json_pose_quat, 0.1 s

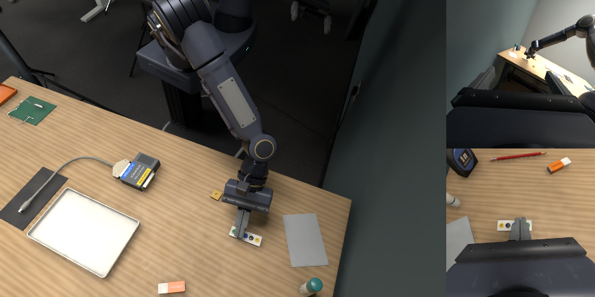R 552 -555 29, 21 -64 -73, -95 -31 0, 1. L 394 98 198, 43 -90 -7, -84 -42 33, 110. Camera 650 -744 695, -34 45 -82, 82 58 -2
{"right": {"position": [0.552, -0.555, 0.029], "rotation": [0.213, 0.753, -0.548, 0.296], "gripper": 0.001}, "left": {"position": [0.394, 0.098, 0.198], "rotation": [0.455, 0.674, -0.284, 0.508], "gripper": 0.110}}

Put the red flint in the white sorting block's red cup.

{"right": {"position": [0.552, -0.554, 0.027], "gripper": 0.000}}
